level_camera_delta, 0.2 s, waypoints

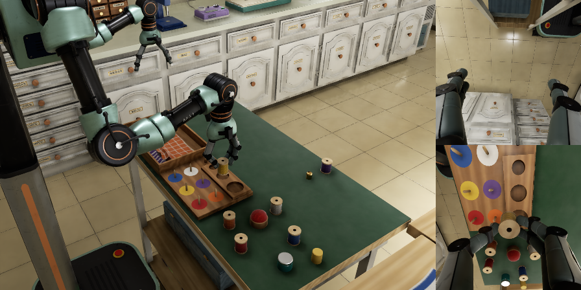R -3 706 964, 1 100 0, 84 -1 54, 25, tips 0 -22 145, 12 20 146, -12 20 147. L -285 665 1606, 0 100 0, -84 0 -54, 126, tips 0 75 145, 12 -74 147, -12 -74 146. Base. Camera 827, -1 56 83, 100 2 0

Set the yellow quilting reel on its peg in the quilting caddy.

R469501499499501501485t500510497i500493498m500491497 L500500500t500500500i500500500m500500500 B500500500
